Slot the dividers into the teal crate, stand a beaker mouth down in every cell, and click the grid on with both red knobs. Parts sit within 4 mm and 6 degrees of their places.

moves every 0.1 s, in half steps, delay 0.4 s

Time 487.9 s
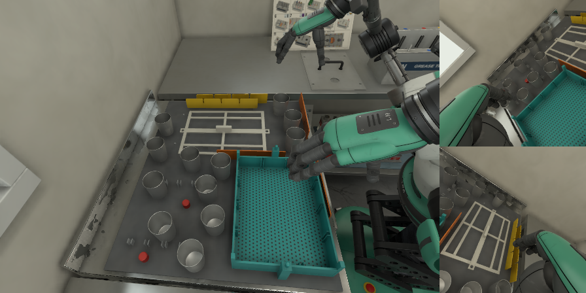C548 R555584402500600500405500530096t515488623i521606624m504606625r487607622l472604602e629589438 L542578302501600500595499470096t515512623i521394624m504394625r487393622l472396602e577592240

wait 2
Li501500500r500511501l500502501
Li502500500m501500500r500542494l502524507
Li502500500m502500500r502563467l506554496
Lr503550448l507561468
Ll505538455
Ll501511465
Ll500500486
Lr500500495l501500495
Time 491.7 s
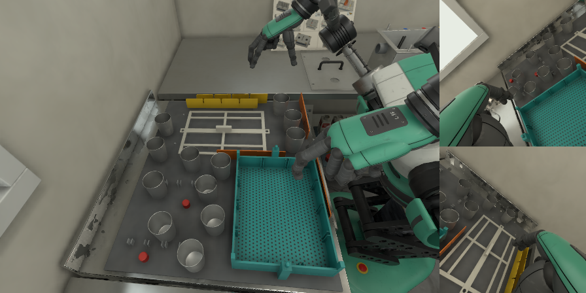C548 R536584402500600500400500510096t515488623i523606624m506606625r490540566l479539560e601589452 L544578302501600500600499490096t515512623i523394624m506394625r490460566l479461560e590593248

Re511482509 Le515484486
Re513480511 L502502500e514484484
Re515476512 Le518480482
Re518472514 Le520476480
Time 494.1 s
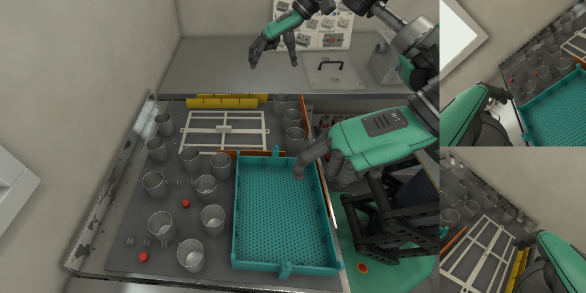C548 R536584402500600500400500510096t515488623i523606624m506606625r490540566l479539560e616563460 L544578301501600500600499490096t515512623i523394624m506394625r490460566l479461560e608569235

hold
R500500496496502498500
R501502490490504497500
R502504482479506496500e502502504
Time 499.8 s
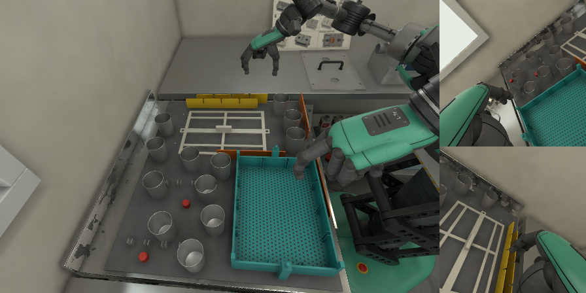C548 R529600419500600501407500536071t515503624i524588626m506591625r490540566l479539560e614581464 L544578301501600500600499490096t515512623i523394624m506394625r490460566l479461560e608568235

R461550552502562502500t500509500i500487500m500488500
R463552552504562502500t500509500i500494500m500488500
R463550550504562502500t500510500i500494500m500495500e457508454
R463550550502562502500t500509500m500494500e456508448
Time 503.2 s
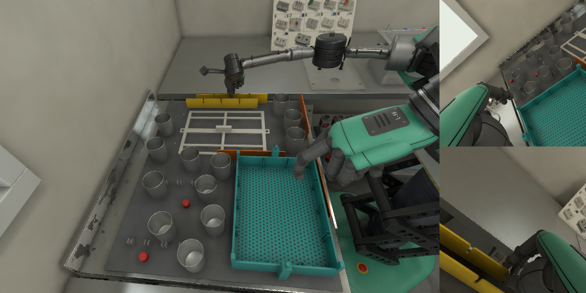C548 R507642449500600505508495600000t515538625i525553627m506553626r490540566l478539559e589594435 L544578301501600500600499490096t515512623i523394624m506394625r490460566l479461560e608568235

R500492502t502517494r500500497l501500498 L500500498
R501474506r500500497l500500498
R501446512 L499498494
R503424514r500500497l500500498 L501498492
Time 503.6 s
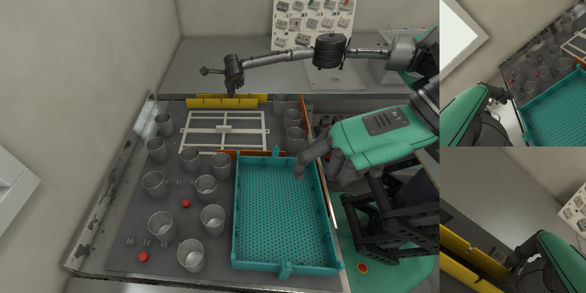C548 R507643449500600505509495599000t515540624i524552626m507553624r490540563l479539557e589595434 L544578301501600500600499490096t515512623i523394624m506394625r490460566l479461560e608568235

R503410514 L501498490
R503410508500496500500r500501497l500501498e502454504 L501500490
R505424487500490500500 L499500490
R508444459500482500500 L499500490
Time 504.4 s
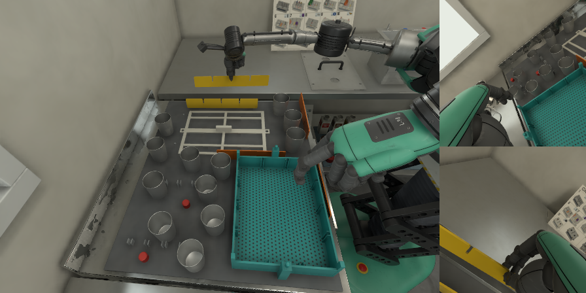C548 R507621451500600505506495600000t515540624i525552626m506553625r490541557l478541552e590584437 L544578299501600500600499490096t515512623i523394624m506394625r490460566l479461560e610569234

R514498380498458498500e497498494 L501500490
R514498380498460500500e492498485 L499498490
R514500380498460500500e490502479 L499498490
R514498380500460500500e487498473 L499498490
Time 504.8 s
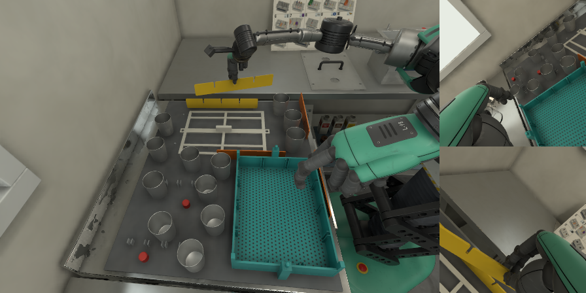C548 R510617433500600505484495599000t515540624i525552626m506553625r490542556l478542551e592584440 L543578297501600500600499490096t515512623i523394624m506394625r490460566l479461560e611570233

R516500380500460500500e485500469 L501502490
R516498380500460500500t503517494i496490496m500493497e484500465 L499500490
R514496380500460500500e486498461 L499498490
R514496382500460502500e486498457 L501498490
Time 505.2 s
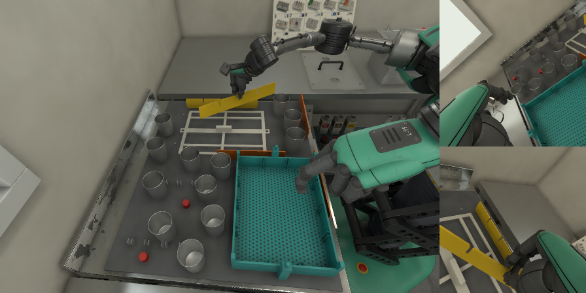C548 R512617409498600504458495590000t515540624i525552626m506553625r490543556l478542551e591584437 L543578295501600500600499490096t515512623i523394624m506394625r490460566l479461560e612570232

R516498382500460502500e488498457 L501500490
R516498382500460502500e487498453 L499500490
R514498380500460504500e486496445 L499500490
R514498380500460504500e488498443 L499498490
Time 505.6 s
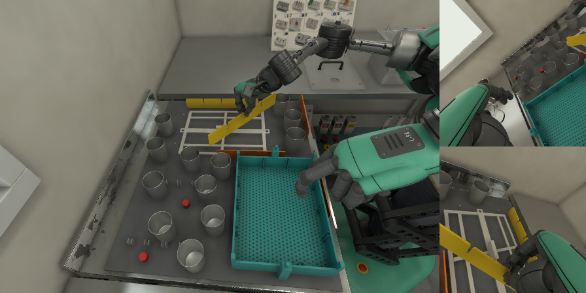C548 R515617385497600504434495575000t515540624i523553626m507553625r490543556l478542551e587584430 L543578293501600500600499490096t515512623i523394624m506394625r490460566l479461560e612571232

R516498380500458504500e492498444 L501498490
R516498382501460506500e494498442 L501498490
R516498384501460506500e496498442 L501500490
R515504388501462506500e498498444 L499500490
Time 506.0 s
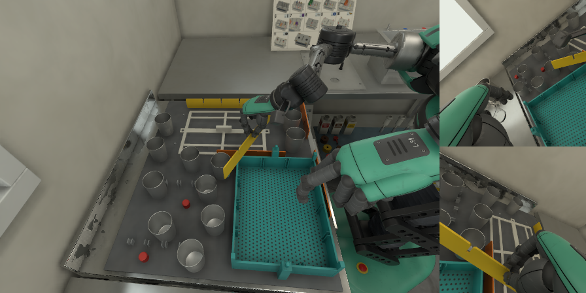C548 R518616361494600504416493554000t515540624i523553626m507553625r490543556l478542551e584583420 L543578291501600500600499490096t515512623i523394624m506394625r490460566l479461560e613572231

R511516408501468506500e499490452 L499500490
R507528433498478504500e501492468 L499498492
R504534463498488502500e500502484 L499500494
R503530486 L500498496
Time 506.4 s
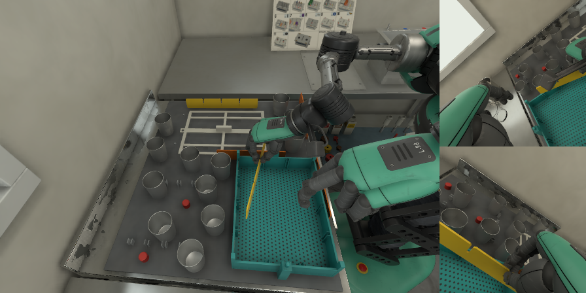C548 R522616337490599503405490528000t515540624i523553626m507553625r490543556l478542551e583583408 L543578289501600500600499490096t515512623i523394624m506394625r490460566l479461560e614572230

R502518498
hold
hold
hold
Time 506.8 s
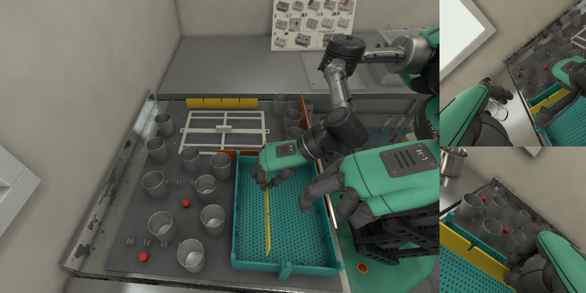C548 R523621322488599501401487512000t515540624i523553626m507553625r490543556l478542551e583582400 L543578287501600500600499490096t515512623i523394624m506394625r490460566l479461560e615573230

hold
R500510500498498496500
R498520500497498494500
R498524502
R500520502500500498500
R500512504
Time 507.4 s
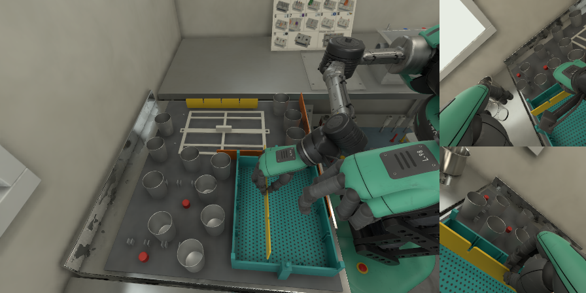C548 R523623322487599501401487512000t515540624i523553626m507553625r490543556l478542551e583583400 L543578287501600500600499490096t515512623i523394624m506394625r490460566l479461560e615573230

R501508506
R500508504502500500500
R502512500506500499500
R502514498506500499500
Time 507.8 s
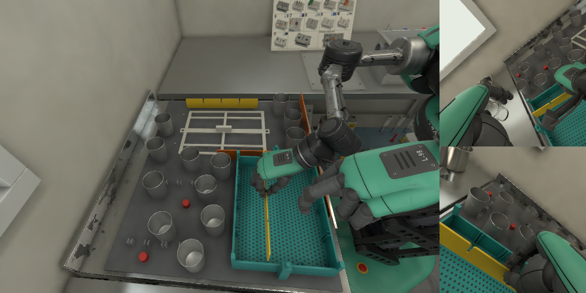C548 R523628322490600500401490511000t515540624i523553626m507553625r490543556l478542551e583585401 L542578287501600500600499490096t515512623i523394624m506394625r490460566l479461560e615573230

R500516498504500500500
R500512500
hold
R500500500
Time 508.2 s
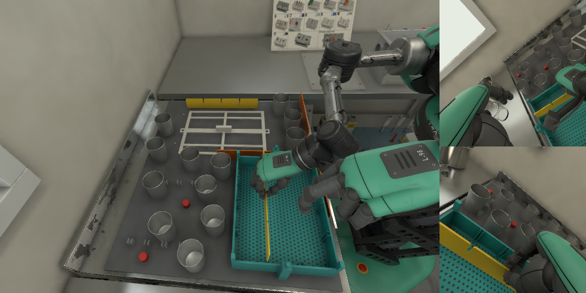C548 R523630322490600501401490510000t515540624i523553626m507553625r490543556l478542551e583586400 L543578287501600500600499490096t515512623i523394624m506394625r490460566l479461560e615573230

hold
hold
hold
R502510500
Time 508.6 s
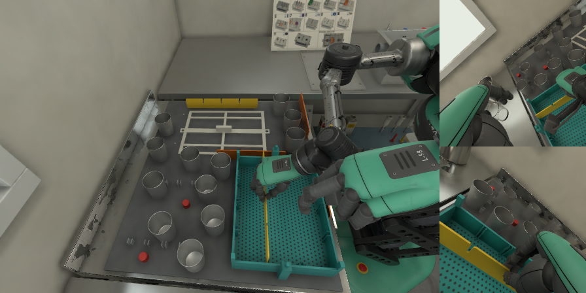C548 R523632322491600503401490510000t515540624i523553626m507553625r490543556l478542551e583587399 L542578287501600500600499490096t515512623i523394624m506394625r490460566l479461560e615573230

R502522500
R500534500
R500534500
R500528500e500506498
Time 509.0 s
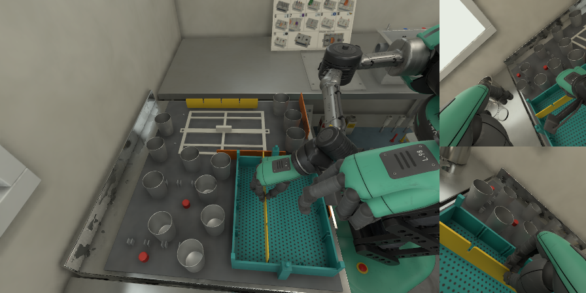C548 R523632322491600503401490510000t515540624i523553626m507553625r490543556l478542551e583587399 L542578287501600500600499490096t515512623i523394624m506394625r490460566l479461560e615573230

R502518500
R502508500
hold
hold
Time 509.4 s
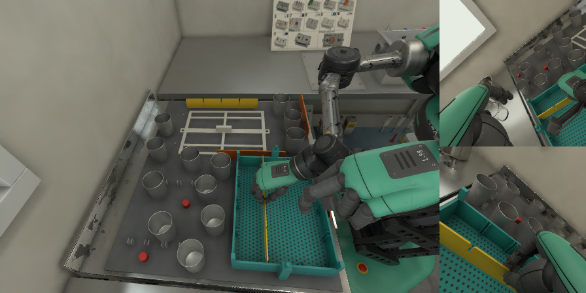C548 R523638322491600503401490510000t515540624i523553626m507553625r490543556l478542551e583590399 L542578287501600500600499490096t515512623i523394624m506394625r490460566l479461560e615573230

R500500500t502513495i499492497m499494497
R500502500t501504499i500497499m500498499
Rt500499500i500501500m500501500
Rt500499500
Rt500498500i499502500m500502500
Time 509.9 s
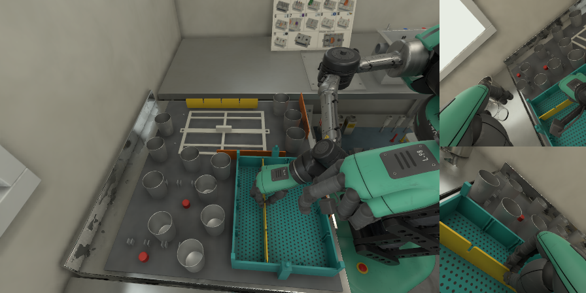C548 R523641322491600503401490510000t515540624i523553626m507553625r490543556l478542551e583590399 L543578287501600500600499490096t515512623i523394624m506394625r490460566l479461560e615573230

R500498500t500498500i500502500m500503500
R500486500t500495500i499507500m500506500r500499501l500499501
R500470500t500495500i500507500m500506500r500499502l500500503
R500444502i500505499r500498506l500499504
R501426506r500499504l501497504
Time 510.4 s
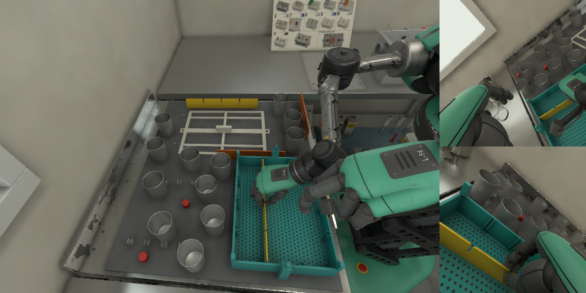C548 R523641322491600503401490510002t515538625i523555626m507555625r490543556l478542551e583591399 L543578287501600500600499490096t515512623i523394624m506394625r490460566l479461560e615573230

R496426521500506500500r500499507l501498504
R492440539500516502500i501500500r500499505l501499504
R485466568498526504500m499500500r500499503e499482534
R479486593496534504500r500500502e502488554
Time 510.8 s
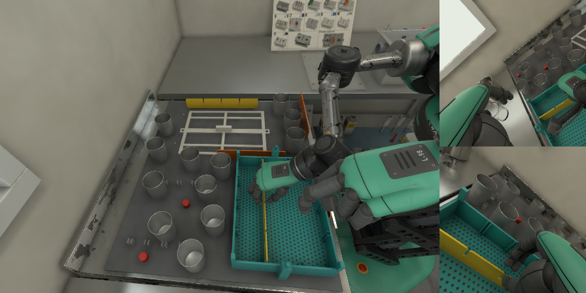C548 R523635322491600503401490510013t515533625i523561626m507561625r490542559l478541554e583588399 L542578287501600500600499490096t515512623i523394624m506394625r490460566l479461560e615573230

R477504611494540505500r500500501e502498562
R476508615495544507500e504504560
R476510617497544506500
R476510617497544506500
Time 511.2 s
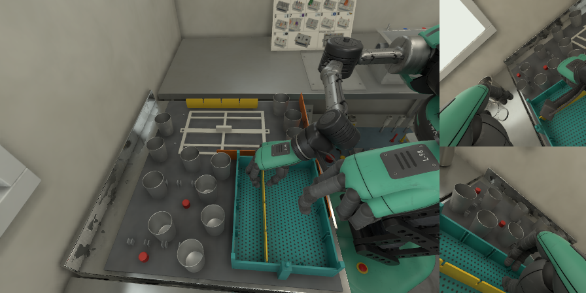C548 R522623329489599503403489520014t515532625i524562625m507562625r490540565l479539559e583583403 L543578286501600500600499490096t515512623i523394624m506394625r490460566l479461560e615573230

R476508615497544506500
R476508615497544506500e511506545
R476508615497544506500e510502541
R476508617497544506500e512504539
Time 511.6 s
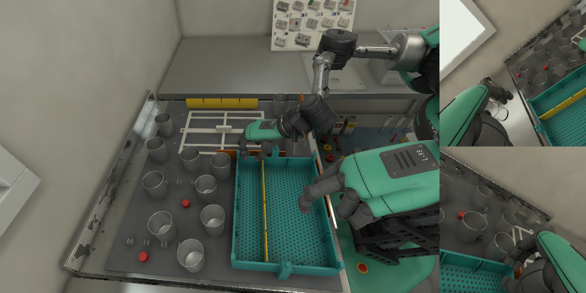C548 R516625352486599503413486547014t515532625i524562625m506562625r490540566l479539559e584584416 L543578287501600500600499490096t515512623i523394624m506394625r490460566l479461560e615573230

R476510615497544506500e512508535
R474508615497544506500e511508529
R476510615497544506500e509510525
R474508615497544506500e508508519
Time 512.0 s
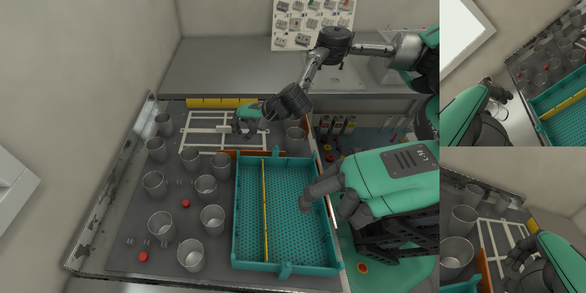C548 R511626375483598505432484572014t515532625i524562625m506562625r490540566l479539559e586585426 L543578287501600500600499490096t515512623i523394624m506394625r490460566l479461560e615573230

R476508615497544506500e505506514
R476508615497544508500e505506510
R476508615497542508500e500508504
R475510613497542506500e497506494
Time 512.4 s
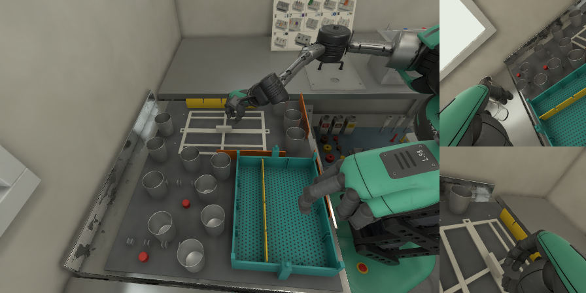C548 R506628398480598508457484589014t515532625i524562625m506562625r490540566l479539559e588587432 L543578287501600500600499490096t515512623i523394624m506394625r490460566l479461560e615573230

R477512605497540506500
R479516589497534506500
R486518560498524504500
R494516535500514504500
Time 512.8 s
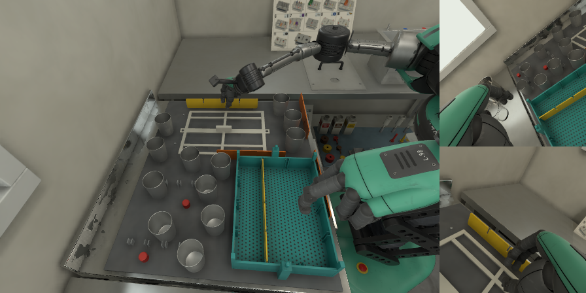C548 R501630422478597511487486598014t515532625i524562625m506562625r490540566l479539559e589589434 L543578287501600500600499490096t515512623i523394624m506394625r490460566l479461560e615573230

R497508514
hold
hold
R500500498
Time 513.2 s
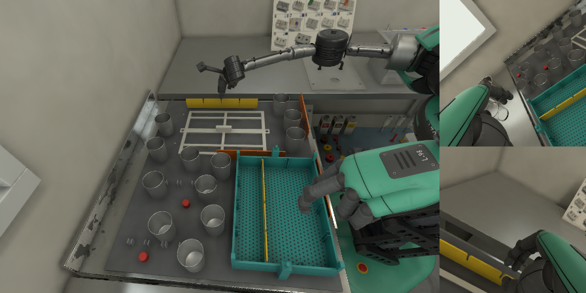C548 R496634440478597514511488599014t515532625i524562625m506562625r490540566l479539559e587590430 L542578287501600500600499490096t515512623i523394624m506394625r490460566l479461560e615573230

hold
R500506498
R502514498
R502526498
R500532498
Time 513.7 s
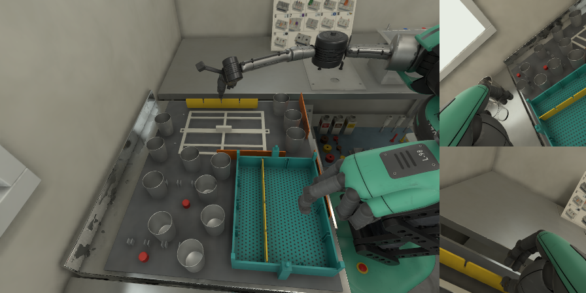C548 R496635442477596515513488598014t515532625i524562625m506562625r490540566l479539559e587591430 L543578287501600500600499490096t515512623i523394624m506394625r490460566l479461560e615573230

R500532498
R500524500
R500512502
hold
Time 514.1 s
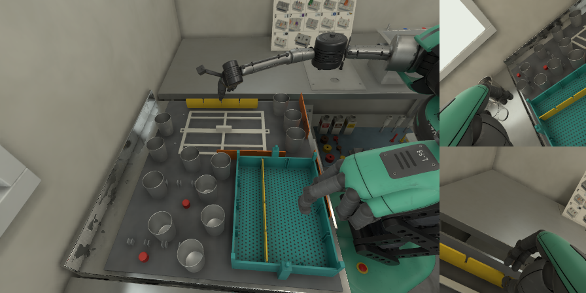C548 R496638441478596515513488598014t515532625i524562625m506562625r490540566l479539559e587592430 L543578287501600500600499490096t515512623i523394624m506394625r490460566l479461560e615573230

hold
hold
R502500500t500506500i500495500m500495500
R502502500
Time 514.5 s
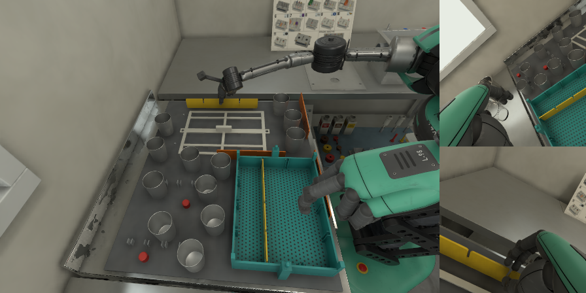C548 R496643441478596515513488598014t515532625i524562625m506562625r490540566l479539559e587595429 L542578287501600500600499490096t515512623i523394624m506394625r490460566l479461560e615573230

R500504500t500506500i500495500m500495500
Rt500505500i500495500m500495500
R500502500t500505500i500495500m500495500
R502502500t500502500m500497500
R502504500t501508497i499497498m500498498r500500499
R500506500t502515494i498495497m500495496r500500497l500500498
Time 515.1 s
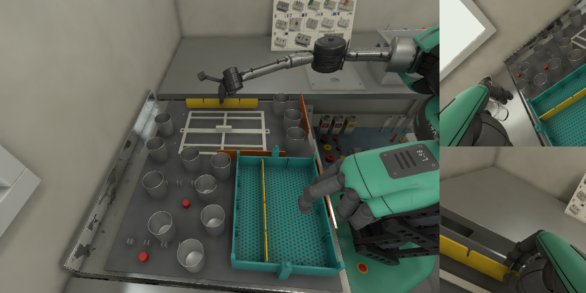C548 R496643441477596515513488598004t515538625i524557625m506557625r490540566l479539559e587595429 L543578287501600500600499490096t515512623i523394624m506394625r490460566l479461560e615573230

Rt502519492i498493496m500493495l501500497
Rt501517493i498492497r500500497
R500490500i498491497m499492496r500500497l501501497 L500500502500502500500
R500474500t501515494r500500497 L498502502
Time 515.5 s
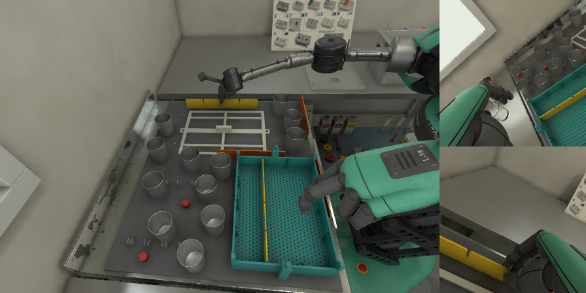C548 R496643441477596515513488598000t515539625i524554626m506554626r490540566l479539559e587595429 L543578287501600500600499490096t515512623i523394624m506394625r490460566l479461560e615573230

R500446502r500500497l500500498 L498504502500504500500
R502424498t502516494r500500497l500500498e500460504 L498506504500506500500
R507416485500494500500 L498508504500508500500
R513424469500488498500 L497510506500508500500
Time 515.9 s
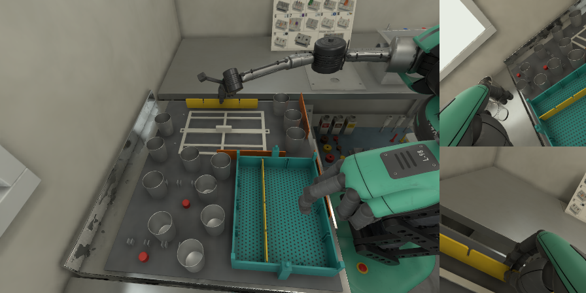C548 R496643441478596515513488598000t515542624i524555625m507555625r490540562l479539556e587595429 L543578287501600500599499490096t515512623i523394624m506394625r490460566l479461560e615573230

R523448445498478496500r500501498l500501498 L494510505500508500500
R532466420498470496500 L495510507500508500500
R538478404496464496500 L495508507502508500500
R541482395496462496500r499501499l500501499e515492527 L497508506502508502500
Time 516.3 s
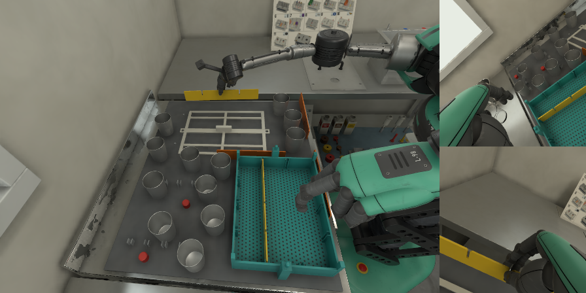C548 R496631440477596515512488599000t515542624i524554625m506554625r490540559l479540553e587589430 L542579287501600500599499486096t515512623i523394624m506394625r490460566l479461560e615574230

R543486391496460496500e510492517 L496508504500508502500
R543488389496458498500e505494510 L496510504500508500500
R543488391496458498500r500502499e503496506 L496510504500508500500
R541488391498458498500e498496496 L495508507500506500500
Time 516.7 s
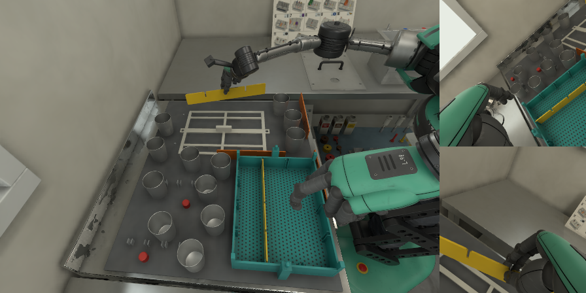C548 R502622426477597509493489599000t515542624i524554625m506554625r490541557l478541551e590586437 L541581289501600500598499481096t515512623i523394624m506394625r490460566l479461560e615574230

R541488391498460496500e493496487 L497508506500508500500
R541486389498460498500e492494483 L497508506500508500500
R541486391498458498500e490494479 L496510504500508500500
R541486389498458500500e490494477 L495508507500508502500
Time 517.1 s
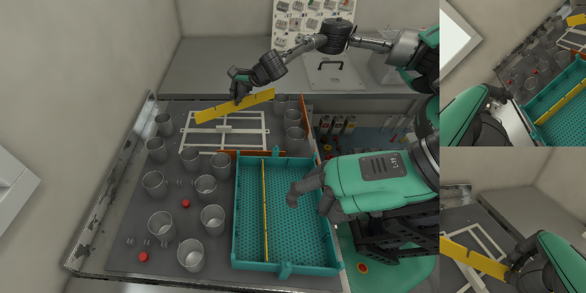C548 R510620404477597500466492594000t515542624i524554625m506554625r490542556l478542551e592585440 L540583290501600501597499475096t515512623i523394624m506394625r490460566l479461560e615575229

R541488393498458500500e487496473 L495510507500508500500
R541486391498460500500e487494469 L497508506500508500500
R541486391498460502500e486494465 L497508506502508500500
R541486391498460502500e486496459 L496508504502508502500
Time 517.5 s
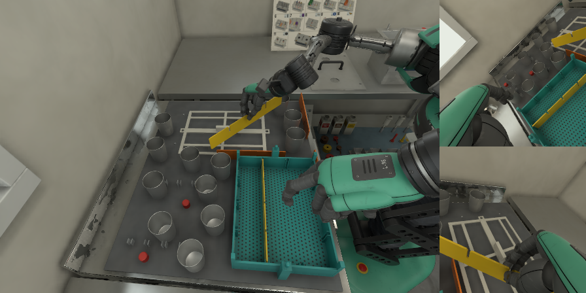C548 R519617382479597493441493580000t515542624i524554625m506554625r490543555l478542551e590584437 L539585291501600500595499470096t515512623i523394624m506394625r490460566l479461560e615575229

R541486391500458504500e488494459 L496510504500506500500
R543486391500458504500e488494457 L497510506500506500500
R541486391498458504500e490490457 L495508507500508500500
R540490395498460504500 L494510505500508500500
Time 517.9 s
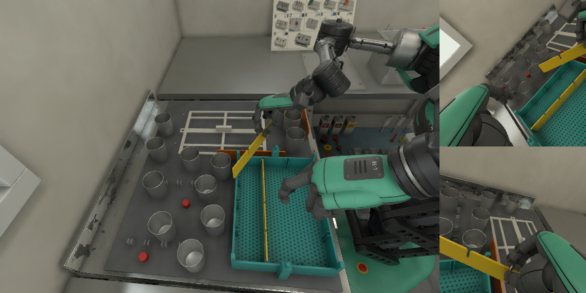C548 R527615360481597487421493561000t515542624i524554625m506554625r490543555l478542551e588582430 L538587292501600501594500465096t515512623i523394624m506394625r490460566l479461560e614576229

R535498406498464504500 L494508505500508500500
R532516420498470504500 L497510506500508500500
R521540448498480502500 L497508506500508502500
R511556473500490502500 L497508506500506502500
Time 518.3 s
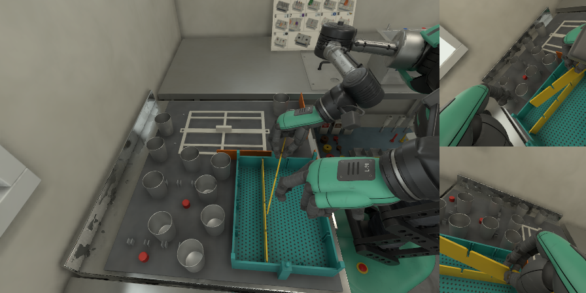C548 R536612338483597482407491535000t515542624i524554625m506554625r490543555l478542551e585581421 L537589293501600501592500460096t515512623i523394624m506394625r490460566l479461560e614577230

R505554491 L496506504502504500500
R502540498e500514502 L498504504502504500500
R500522500498500500500e500504504 L500500502500502500500
hold
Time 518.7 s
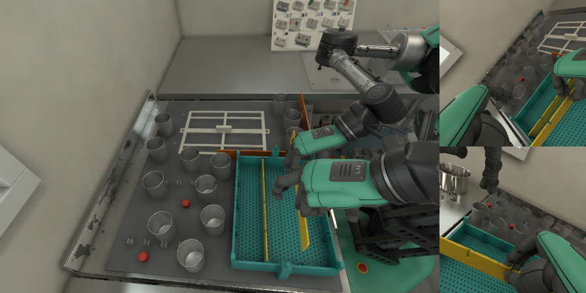C548 R542615321485596478402488515000t515542624i524554625m506554625r490543555l478542551e584583414 L536591294500600501589500455096t515512623i523394624m506394625r490460566l479461560e613577230

hold
hold
hold
R500510502502500496500
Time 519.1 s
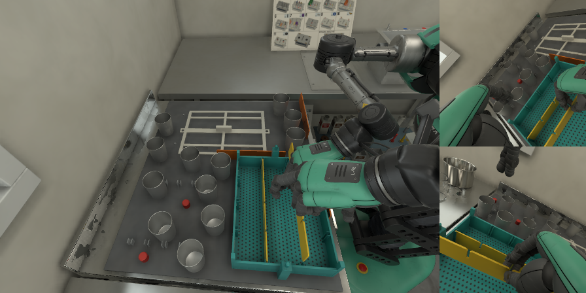C548 R542624320485596478402488514000t515542624i524554625m506554625r490543555l478542551e583586413 L535592295500600502588501453096t515512623i523394624m506394625r490460566l479461560e613577230

R498520504501500494500
R498524504501500494500
R498522502
R500514496500500498500
R501508494
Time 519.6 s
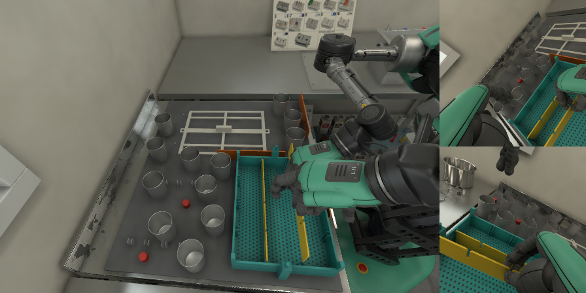C548 R542624320486596478402489514000t515542624i524554625m506554625r490543555l478542551e583587414 L535592295500600501588500453096t515512623i523394624m506394625r490460566l479461560e613577230

R502506496496500500500
R502512500494500501500
R500514504494500501500
R500516504t503516493m499493497
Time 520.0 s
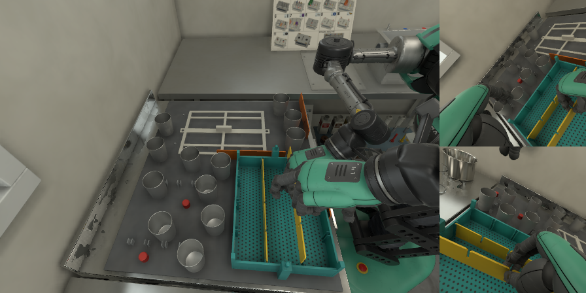C548 R542629321489597478401492514000t515542624i524554625m506555625r490543555l478542551e583589413 L535592295500600501588500453096t515512623i523394624m506394625r490460566l479461560e613577230

R500512502
R500506502
hold
R500500502
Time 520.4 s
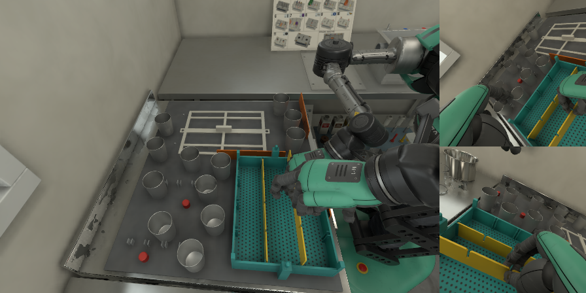C548 R542631320489596475401492514000t515542624i524554625m506554625r490543555l478542551e583591414 L535592295500600501588500453096t515512623i523394624m506394625r490460566l479461560e613577230

hold
hold
R500512500
R502524500
R502534500
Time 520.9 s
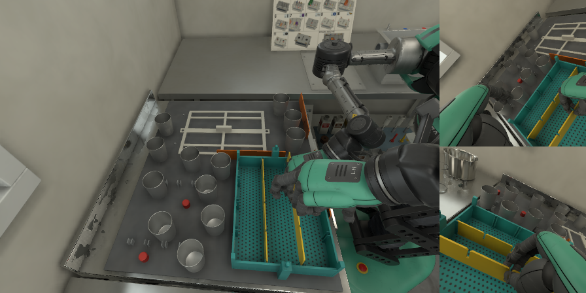C548 R542633320488596475401492514000t515541624i524554625m506554625r490543555l478542551e584592415 L535592295500600501588500453096t515512623i523394624m506394625r490460566l479461560e613577230

R502536500500500502500e500510500
R500530500
R500520500
R500508500
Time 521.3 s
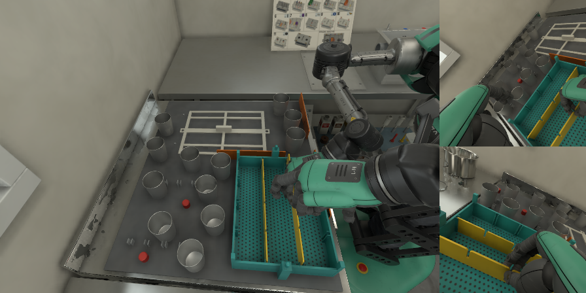C548 R542636320488596475401492514000t515541624i524554625m506554625r490543555l478542551e584593415 L535592295500600501588500453096t515512623i523394624m506394625r490460566l479461560e613577230

hold
hold
R500500500t502512496i498493497m500495498 Lt500497501i500506501m500503500
R500502500t501504499i499498499m500498499 Lt500492501i500511501m500508500
